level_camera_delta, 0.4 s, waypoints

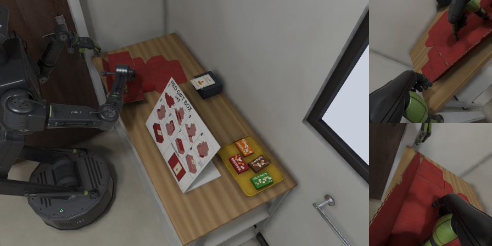R -290 1174 1174, 2 100 1, -6 -1 100, 68, tips 15 -10 124, 15 101 125, 6 44 74, -10 40 66, -21 39 60. L -508 1105 1326, -8 98 19, -93 0 -36, 68, tips 15 -5 125, 21 -88 126, 4 -88 125, -12 -89 122, -28 -90 109. Base. Camera 1188, 2 79 61, 100 -3 0

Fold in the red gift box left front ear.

R500508498499501500486t501509502i501488502m500499500r500500500l500500500 L500520500500501500500t500500500i500500500m500500500r500500500l500500500 B500500500
